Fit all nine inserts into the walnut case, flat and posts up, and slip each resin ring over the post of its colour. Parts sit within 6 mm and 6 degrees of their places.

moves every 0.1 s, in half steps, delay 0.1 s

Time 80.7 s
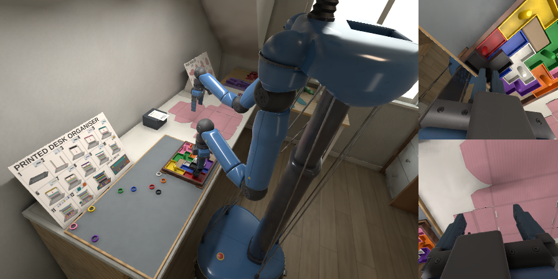C537 R501685570500600500540500592094e562644520 L514694450499600499476501597013e557656387

L551500595
L551500596502502499500
L549502594
L544506584
L536512569
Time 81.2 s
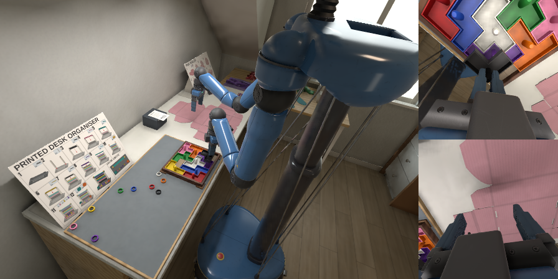C537 R501685570500600500540500592094e562644520 L528694475499600500477500597013e551656403

L522520544
L511524520
L503518505
L500508500
hold
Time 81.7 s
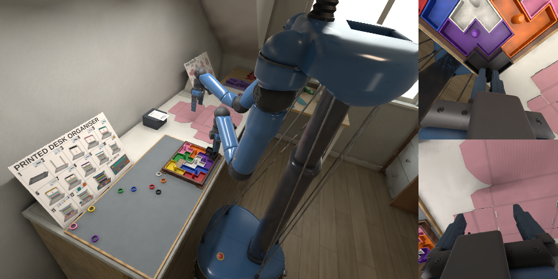C537 R501685570500600500540500592094e562644520 L532699483500600500477500597013e550655406

L500502500
hold
hold
L502504501
L502510499500502500500
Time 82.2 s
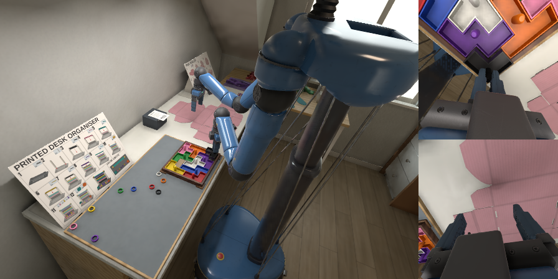C537 R501685570500600500540500592094e562644520 L532700483500600500477500597013e550655406

L501516498
L500518500
L500520500
L500520500500500500512
L500514500
